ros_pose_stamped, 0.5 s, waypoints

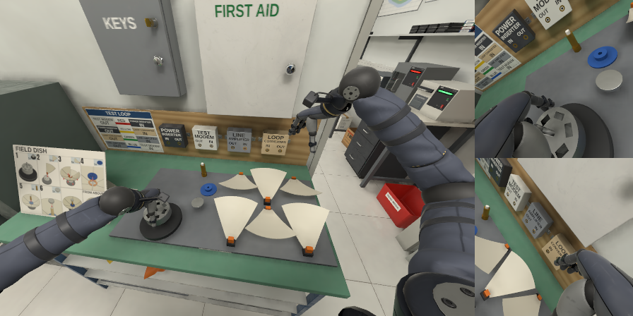R 512 -372 1190, 0 0 -100, 100 0 0, 96, tips 15 -12 123, 21 106 124, 4 106 125, -13 107 122, -28 104 102. L 565 156 943, 0 0 -100, -99 17 0, 96, tips 15 12 123, 23 -106 124, 6 -106 125, -10 -40 66, -21 -39 59. Base. Camera 133 -26 1469, 76 -24 -61, -30 -95 0
right_pose: {position: {x: 0.5120, y: -0.3718, z: 1.1903}, orientation: {x: 0.707, y: 0.707, z: 0.000, w: 0.000}}
right_gripper: {position: 0.0960}
right_thumb: {thumb_x: 0.0149, thumb_y: -0.0120, thumb_z: 0.1231}
right_index: {index_x: 0.0211, index_y: 0.1056, index_z: 0.1242}
right_middle: {middle_x: 0.0039, middle_y: 0.1063, middle_z: 0.1253}
right_ring: {ring_x: -0.0125, ring_y: 0.1067, ring_z: 0.1216}
right_little: {little_x: -0.0282, little_y: 0.1044, little_z: 0.1022}
left_pose: {position: {x: 0.5651, y: 0.1559, z: 0.9430}, orientation: {x: 0.644, y: -0.765, z: 0.000, w: 0.001}}
left_gripper: {position: 0.0960}
left_thumb: {thumb_x: 0.0150, thumb_y: 0.0120, thumb_z: 0.1227}
left_index: {index_x: 0.0233, index_y: -0.1057, index_z: 0.1243}
left_middle: {middle_x: 0.0061, middle_y: -0.1064, middle_z: 0.1253}
left_ring: {ring_x: -0.0098, ring_y: -0.0401, ring_z: 0.0656}
left_little: {little_x: -0.0215, little_y: -0.0390, little_z: 0.0595}
base: {forward: 0.0000, left: 0.0000, turn_left: 0.000}

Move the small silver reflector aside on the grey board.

right_pose: {position: {x: 0.5119, y: -0.3718, z: 1.1904}, orientation: {x: 0.707, y: 0.707, z: 0.000, w: 0.000}}
left_pose: {position: {x: 0.5648, y: 0.1561, z: 0.9998}, orientation: {x: 0.644, y: -0.765, z: 0.000, w: 0.001}}
left_thumb: {thumb_x: 0.0145, thumb_y: 0.0122, thumb_z: 0.1229}
left_index: {index_x: 0.0233, index_y: -0.1059, index_z: 0.1242}
left_middle: {middle_x: 0.0062, middle_y: -0.1067, middle_z: 0.1252}
left_ring: {ring_x: -0.0099, ring_y: -0.0400, ring_z: 0.0655}
left_little: {little_x: -0.0213, little_y: -0.0390, little_z: 0.0595}
base: {forward: -0.0002, left: 0.0000, turn_left: 0.000}
